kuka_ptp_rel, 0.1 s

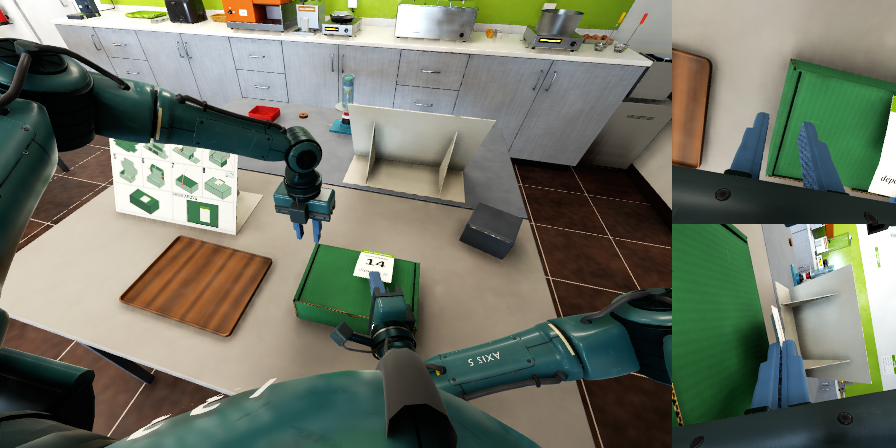R joints 63 19 -121 112 -31 -88 25, 430 7 134, 94 29 -20, 20 1 98, 0. L joints 102 29 -124 89 102 -63 51, 501 163 154, 0 0 -100, -4 -100 0, 28. Torso joints 491. Base. Head 12 45. Camera 109 17 602, 69 15 -71, 21 -98 0

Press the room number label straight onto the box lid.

R: PTP_REL {A1 -1.10, A2 -0.51, A3 -0.35, A4 -0.88, A5 -0.81, A6 -0.33, A7 0.30}
R: GRIP(0.0)
L: PTP_REL {A1 -0.11, A2 -0.63, A3 0.20, A4 0.02, A5 -0.05, A6 -0.03, A7 0.70}
